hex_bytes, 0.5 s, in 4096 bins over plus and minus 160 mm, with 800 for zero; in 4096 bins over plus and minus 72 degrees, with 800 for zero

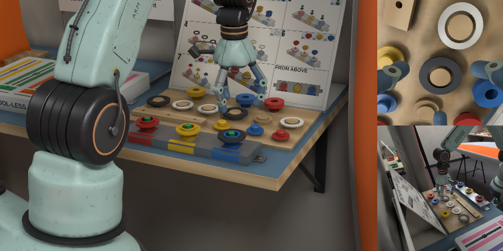R 83 532 1327, 0 100 0, 62 0 78, 78, tips 0 -47 147, 41 24 147, -41 24 147. Camera 1431, -2 41 91, 100 4 0

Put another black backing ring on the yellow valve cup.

8058058938008008008398008498007D07D98018307DD800
